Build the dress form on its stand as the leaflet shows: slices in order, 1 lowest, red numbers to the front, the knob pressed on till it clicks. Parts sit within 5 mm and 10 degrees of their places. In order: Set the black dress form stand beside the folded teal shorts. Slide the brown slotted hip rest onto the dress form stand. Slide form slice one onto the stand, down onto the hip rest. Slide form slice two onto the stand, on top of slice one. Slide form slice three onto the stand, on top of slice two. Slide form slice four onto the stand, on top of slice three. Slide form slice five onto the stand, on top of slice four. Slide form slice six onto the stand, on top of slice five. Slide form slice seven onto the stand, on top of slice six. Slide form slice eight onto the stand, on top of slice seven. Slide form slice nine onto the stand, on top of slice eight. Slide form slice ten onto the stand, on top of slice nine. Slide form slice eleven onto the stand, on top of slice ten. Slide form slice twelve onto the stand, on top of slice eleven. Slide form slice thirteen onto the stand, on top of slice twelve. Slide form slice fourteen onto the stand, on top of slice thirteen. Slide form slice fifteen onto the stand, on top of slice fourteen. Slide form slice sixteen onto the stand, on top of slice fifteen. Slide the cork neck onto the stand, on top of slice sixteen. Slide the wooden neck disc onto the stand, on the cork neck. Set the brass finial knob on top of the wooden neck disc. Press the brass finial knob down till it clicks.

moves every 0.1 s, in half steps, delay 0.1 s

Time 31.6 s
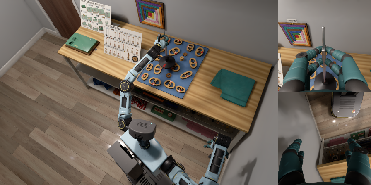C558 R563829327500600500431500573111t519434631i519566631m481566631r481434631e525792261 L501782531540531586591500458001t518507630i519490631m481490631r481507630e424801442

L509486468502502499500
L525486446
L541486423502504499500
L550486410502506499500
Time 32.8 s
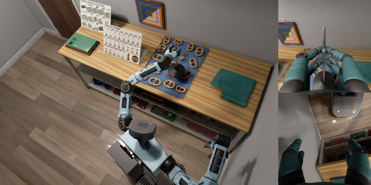C558 R563829327500600500431500573111t519434631i519566631m481566631r481434631e525792261 L521783503546531584588501452001t518507630i519491631m481490631r481506630e427796438

L554488404502506499500e537482472
L552488405502506499500e541482469
L553488406502506499500e543486468
L551488407502506499500e544488468
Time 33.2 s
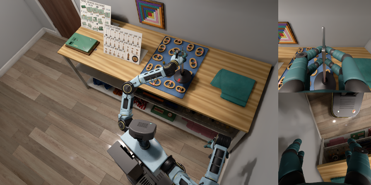C558 R563829327500600500431500573111t519434631i519566631m481566631r481434631e525791261 L530783488549530582586501449001t518507630i519490631m481490631r481507630e432793434

L551488407504506499500e546488467
L552488405502506499500e550492464
L553488406502508499500e549492462
L553490406502508499500e552494459
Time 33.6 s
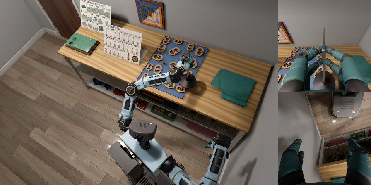C558 R563829327500600500431500573111t519434631i519566631m481566631r481434631e526791261 L540783474551530580584501446001t518507630i519491631m481490631r481507630e438791429

L551490407e554498456
L549490408504506499500e553500455
L548496412504506499500e551502455
L543504420502506499500e544504459
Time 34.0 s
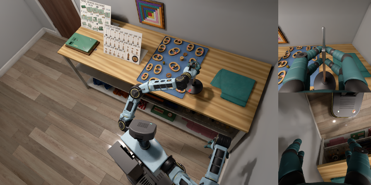C558 R563829327500600500431500573111t519434631i519566631m481566631r481434631e525792261 L550783460554530579582502443001t518507630i519491631m481490631r481507630e446790422

L531516436502504499500e534506473
L520526454502504499500e521506487
L506534473e509506501
L498540486e502506508
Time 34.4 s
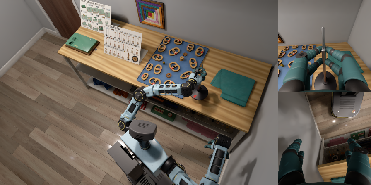C558 R563829327500600500431500573111t519434631i519566631m481566631r481434631e525791261 L557787449556530577581502441001t518507630i519490632m481490631r481507630e452791418

L494544494e500508513
L493544496e500508513
L493536496e501508510
L492528494e500506508
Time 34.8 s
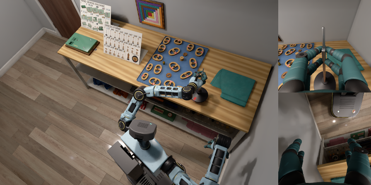C558 R563829327500600500431500573111t519434631i519566631m481566631r481434631e525792262 L558796448556530577580502440001t518507630i519490631m481490631r481507629e452792420

L492518494e502504506
L492510494e503504503
L493508496e503504503
L491504499e503504503
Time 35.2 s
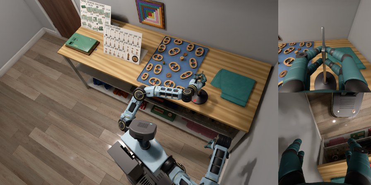C558 R563829327500600500431500573111t519434631i519566631m481566631r481434631e525792261 L558802448557530577580502440001t518507630i519490632m481490631r481507630e451792421

L491500497e504502501
L493498496e504502501
Le504502499
hold
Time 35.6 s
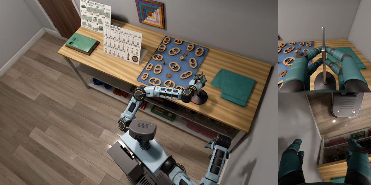C558 R563829327500600500431500573111t519434631i519566631m481566631r481434631e526792262 L558802448557529577580502440001t518507630i519490632m481490631r481507630e451792421

hold
hold
L493506498t500483491i500527484m500527485r500477486
L493504496t500501500i500501500m500500499r500499500
Lt500502500i500498500m500498500r500502500
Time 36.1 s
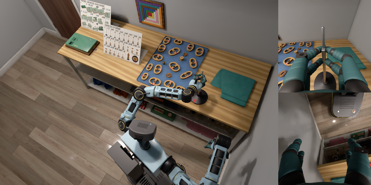C558 R563829327500600500431500573111t519434631i519566631m481566631r481434631e526791262 L558802448557529577580502440001t518507630i519490632m481490631r481507630e451793421

L489504493t500504500i500496500m500496500r500504500
L482500482t500509500i500489499m500490500r500509500
L475494472t500522500i500479499m500481500r500522500
L466488458t500519500i500483499m500484500r500519501
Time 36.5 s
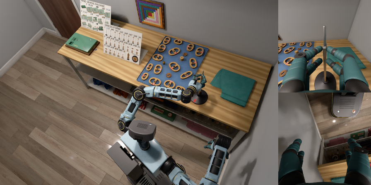C558 R563829326500600500431500573111t519434631i519566631m481566631r481434631e526791262 L556802447557529577580502440011t518513631i519486632m481485631r481512630e450792421

L459482448t500511500i500490499r500513500
L455478443
L455478443i500499500
L460482452
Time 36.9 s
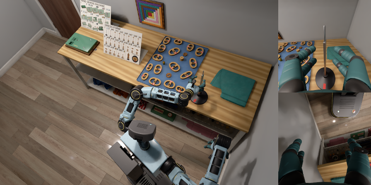C558 R563829326500600500431500573111t519434631i519566631m481566631r481434631e526791262 L551800439557529577580502440045t518531631i519470631m481470631r481530631e447789420

L469486461
L480490477
L488494489
hold
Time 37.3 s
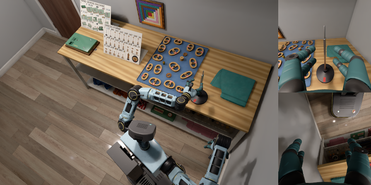C558 R563829326500600500431500573111t519434631i519566631m481566631r481434631e526791262 L546798432557529577580502440045t518531631i519469631m481469631r481531631e444786419

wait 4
L496498501
hold
hold
L496496501
R498492501e501492502 L496490501e501490496
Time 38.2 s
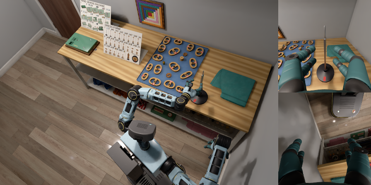C558 R563829326500600500431500573111t519434631i519566631m481566631r481434631e526791262 L546797432557529577580502440045t518531631i519469631m481469631r481531631e444786419

R498482501e501482502 L496482501e501480496
R496470499e500472500 L496472499e501470496
R496460499e502462499 L496462499e502460499
R496450499e502452499 L498452499e502452499
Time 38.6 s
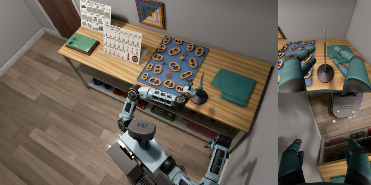C558 R563826326500600500431500573111t519434631i519566631m481566631r481434631e526789262 L545794432557529577580502440045t518531631i519469631m481469631r481531631e443784418

R498442501e501444502 L498442501e504446499
R498434501e499440504 L498434501e503444497
R498432501e499440504 L496434501e501444498
R496436501e501442502 L496438499e502444499
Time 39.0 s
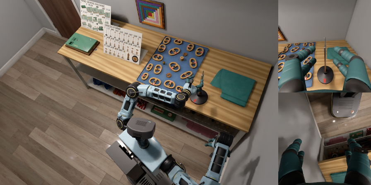C558 R563817326500600500431500573111t519434631i519566631m481566631r481434631e526781262 L546785432557529577580502440045t518531631i519469631m481469631r481531631e443776418

R496438499e501442502 L496438499e502444499
R498442499e501442502 L496440499e502444499
R498444499e500444500 L496442501e502444499
R498444501e501444502 L496442501e502444499
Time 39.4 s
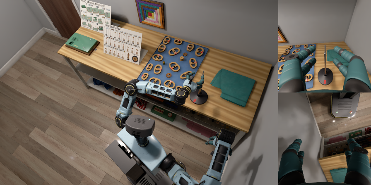C558 R563807326500600500431500573111t519434631i519566631m481566631r481434631e525772262 L545775432557529577580502440045t518531631i519469631m481469631r481531631e443767418

R496444501e502444501 L496444501e502446499
R496442501e501444502 L498442501e504446499
R496444499e501444502 L498444499e504446499
R498444499e500444500 L498446499e502446499
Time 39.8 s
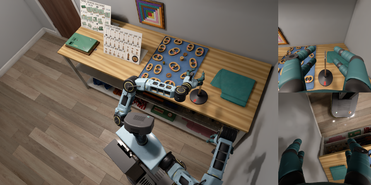C558 R563798327500600500431500573111t519434631i519566631m481566631r481434631e525763262 L546766432557529577580502440045t518531631i519469631m481469631r481531631e443758418

R498442499e501444502 L496444499e502446499
R498442501e502446501 L496444501e502446499
R496444501e502446501 L496444501e502446499
R496446501e502446499 L496446501e502446499
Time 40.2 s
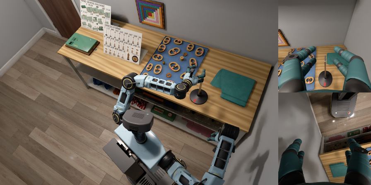C558 R563789326500600500431500573111t519434631i519566631m481566631r481434631e525754262 L546758432557529577580502440045t518531631i519469631m481469631r481531631e443749418

R496448499e502446499 L496446499e502446501
R498444499e500444500 L496444499e502446501
R498442499e501444502 L496442499e502446499
R496444501e501444502 L496444501e502446499
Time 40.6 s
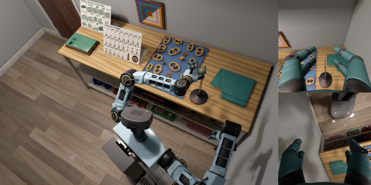C558 R563780326500600500431500573111t519434631i519566631m481566631r481434631e526745262 L546749432557529577580502440045t518531631i519469631m481469631r481531631e443740418

R496444501e501444502 L496444501e502446499
R496444501e501444502 L496444501e502446499
R496444499e502446501 L496444499e502446499
R496444499e502446501 L496444499e502446499
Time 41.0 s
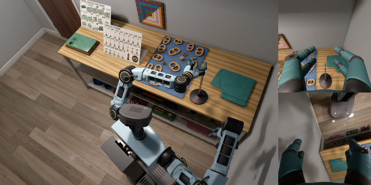C558 R563772327500600500431500573111t519434631i519566631m481566631r481434631e525736262 L546740432557529577580502440045t518531631i519469631m481469631r481531631e443731418

R496444499e502446501 L496444499e502446499
R498446501e501444502 L496446499e502446499
R498446501e501444502 L496446501e502446501
R496446501e502444501 L496446501e504446501
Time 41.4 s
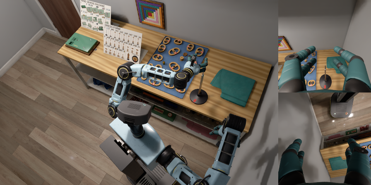C558 R563763326500600500431500573111t519434631i519566631m481566631r481434631e525728262 L546731432557529577580502440045t518531631i519469631m481469631r481531631e443722418

R496448499e502446499 L496448501e504446501
R496454499e503448497 L496454499e502446501
R496462499e503456497 L496462499e502454501
R496472501e502468499 L496474499e502468501
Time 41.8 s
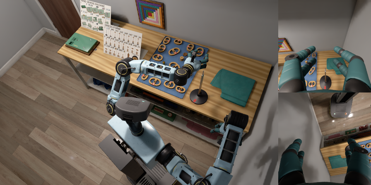C558 R563755326500600500431500573111t519434631i519566631m481566631r481434631e526719262 L546724432557529577580502440045t518531631i519469631m481469631r481531631e443714418

L496484501
L496492501
hold
hold
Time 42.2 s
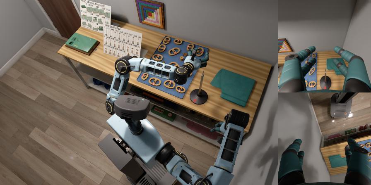C558 R563753327500600500431500573111t519434631i519566631m481566631r481434631e526715262 L546721432557529577580502440045t518531631i519469631m481469631r481531631e443710418

R496496499
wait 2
Lt500501500i500499500m500499500r500501500
Lt500509502i500491502m500491502r500509502
Lt500522503i500478503m500478503r500522503
Lt500527501i500470500m500470500r500530501
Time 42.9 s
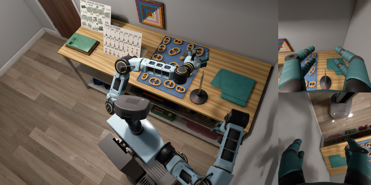C558 R563753327500600500431500573111t519434631i519566631m481566631r481434631e526715262 L546721432557529577580502440054t518536632i519465632m481465632r481535632e443710418

Lt500526498i500473498m500473498r500527498
Lm500482497
Li500491498m500491498r500509498
hold
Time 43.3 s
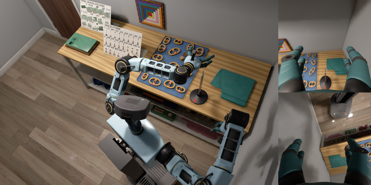C558 R563753326500600500431500573111t519434631i519566631m481566631r481434631e526715262 L546721432557529577580502440112t518565632i519436632m481436632r481563632e443710418

hold
L484516503492496500500t500490500i500511500m500510500r500489500
L468538506481492500500t500488500i500512500m500512500r500488500
L449566509468486499500t500489500i500511500r500489500
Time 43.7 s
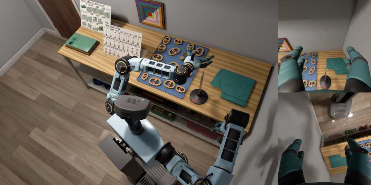C558 R563753326500600500431500573111t519434631i519566631m481566631r481434631e526715262 L545722432556531577581501441105t518560632i519439632m481439632r481561632e443710419

L433586514458482498500t500490499i500510499m500510499r500490499
L423600515450480501500t500489499i500511500m500510500r500489500
L419608516448478499500t500489494i500511495m500510497r500489496
L417612517446478500500t500487487i500512489m500511491r500488489
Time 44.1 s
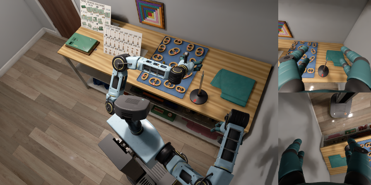C558 R563753327500600500431500573111t519434631i519566631m481566631r481434631e526715262 L535736434550547573586488450077t518546631i519452631m481452631r481548631e439712425

L415612517446478500500t500494491i500508491m500512487r500492491e451534559
L415614517444478500500t500495492i500505491m500506491r500495491e445538559
L415614517444478500500t500499498i500503496m500504495r500497496
L414614518444476500500t500495499i500508499m500506501r500492499
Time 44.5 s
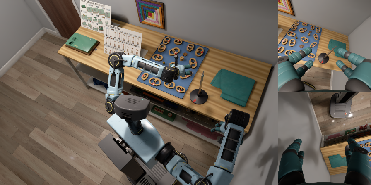C558 R563753327500600500431500573111t519434631i519566631m481566631r481434631e526715262 L522755437542567561590474465057t518536619i519463621m481463621r481538621e431717435

L415614517444478502500t500500499i500502497m500501497r500498497
L415614517444478502500t500496498i500506498m500506498r500493498
L415614517444478500500t500492497i500512496m500512496r500488496
L415614516446478500500t500501500i500498499m500498499r500502499
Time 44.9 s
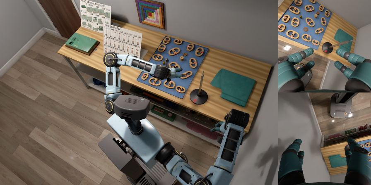C558 R563753327500600500431500573111t519434631i519566631m481566631r481434631e526715262 L509774439536583543593467486048t518533618i519468618m481468619r481532619e420726444

L415614516446478500500e411576529
L415616517446478502500e408580522
L417614517446478500500
L417616517446478500500i500498500
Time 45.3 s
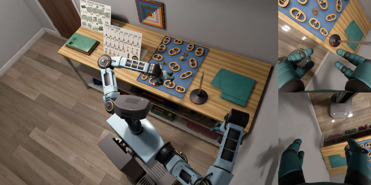C558 R563752327500600500431500573111t519434631i519566631m481566631r481434631e526715262 L495793442533592520593465507052t518534618i519466618m481466618r481534618e405739450

L417616517446478500500
L415616517446478500500
L415614517446478500500
L415616517446478500500
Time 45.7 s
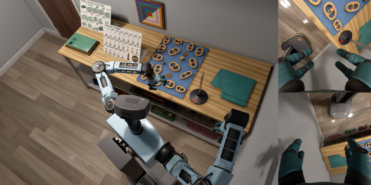C558 R563752327500600500431500573111t519434631i519566631m481566631r481434631e526715262 L482812444532594495591470529053t518535618i519465618m481465618r481535618e390754449

L415616517448478501500
L417616517448478501500
L415616516448478501500
L415616517448478499500
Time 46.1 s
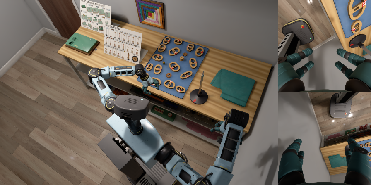C558 R562752327500600500431500573111t519434631i519566631m481566631r481434631e526715262 L469830446535589471586482547053t518535618i519465618m481465618r481535618e379763444

L415616517448478499500
L419612516451478496500
L425602515458478492500
L437582513470480490500
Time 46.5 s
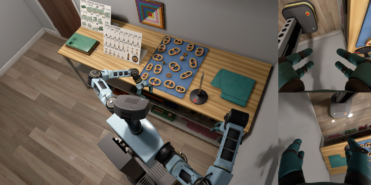C558 R562752327500600500431500573111t519434631i519566631m481566631r481434631e526715262 L456849448540577451580497560053t518535618i519465618m481465618r481535618e377767443

L453560510480484489500
L470534505489490493500
L486516502
hold
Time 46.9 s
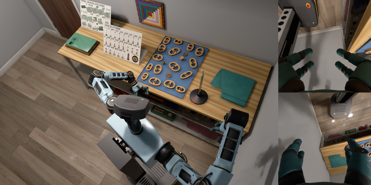C558 R562752327500600500431500573111t519434631i519566631m481566631r481434631e526715262 L449858450548568446575500567053t518535618i519465618m481465618r481535618e379769444

hold
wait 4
L501498496
hold
hold
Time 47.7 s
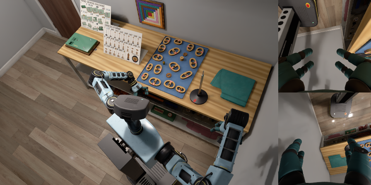C558 R562752327500600500431500573111t519434631i519566631m481566631r481434631e526715262 L449859450549568446574500567053t518535618i519465618m481465618r481535618e379769444

hold
hold
B506503496
B516508490
